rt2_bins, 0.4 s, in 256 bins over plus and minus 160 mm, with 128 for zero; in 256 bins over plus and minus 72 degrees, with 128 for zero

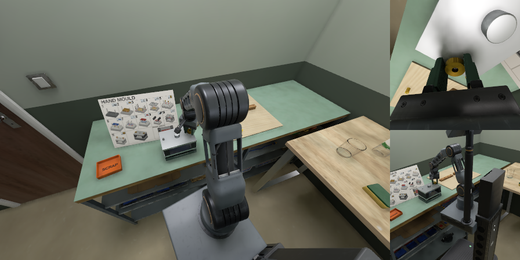R 464 -79 137, 0 0 -100, 77 64 0, 31. Base. Head -28 48. Camera 10 130 696, 59 -32 -74, -47 -88 0

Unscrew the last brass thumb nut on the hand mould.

0 128 127 128 128 129 108 130 128 128 128 128 128
